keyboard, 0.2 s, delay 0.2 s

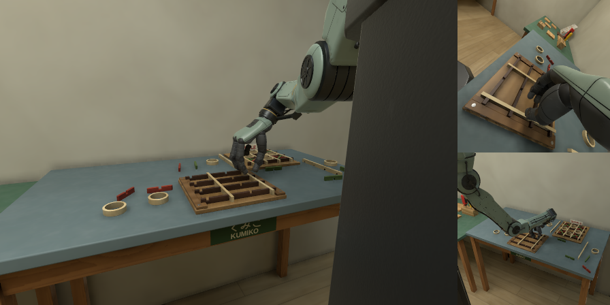R 68 213 717, 0 100 0, -95 0 -32, 22, tips 19 35 149, 31 76 150, 8 76 150, -13 49 80. Base. Camera 278, 0 22 98, 100 0 0

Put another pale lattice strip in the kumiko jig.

> r5 x1
